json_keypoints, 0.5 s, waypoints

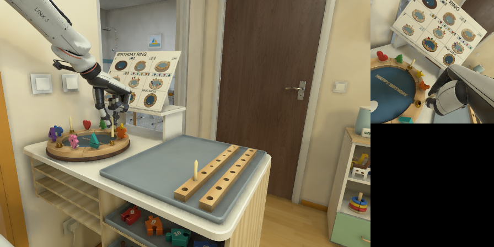R 586 246 134, 5 -1 -100, 100 0 5, 0, tips 21 53 177, 23 79 179, 9 64 89, -14 61 79, -31 59 72. Base. Camera 53 -385 326, 84 49 -24, 51 -86 4
{"arm": {"points": [579.6, 247.0, 253.8, 575.9, 246.1, 133.5, 595.9, 246.1, 134.5], "thumb": [21.2, 52.6, 176.5], "index": [22.8, 79.0, 178.6], "middle": [9.0, 63.7, 88.8], "ring": [-14.3, 61.4, 79.4], "little": [-31.3, 59.2, 72.4]}, "base": [0.0, 0.0, 0.000]}

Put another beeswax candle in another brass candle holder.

{"arm": {"points": [579.3, 249.7, 243.4, 575.1, 250.0, 123.0, 595.0, 250.0, 124.0], "thumb": [22.1, 60.8, 174.1], "index": [23.9, 71.2, 176.2], "middle": [8.9, 63.4, 89.2], "ring": [-14.8, 61.1, 79.4], "little": [-30.2, 58.2, 72.9]}, "base": [0.1, 0.1, 0.001]}
